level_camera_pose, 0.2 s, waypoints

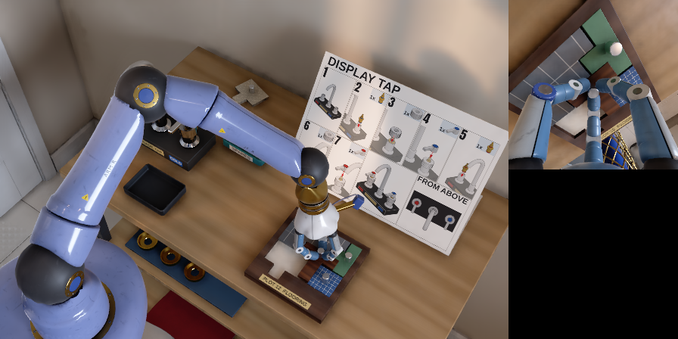R 136 1172 679, 16 98 -14, -23 -10 -97, 11, tips 0 -13 145, 10 7 144, -13 8 145. Base. Camera 1212, 0 79 61, 100 0 0
R534793420516598486477490403011t500500500i500500500m500500500 B500500500

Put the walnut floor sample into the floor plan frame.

R534793420516598486477490403013t500498500i502500500m499500500
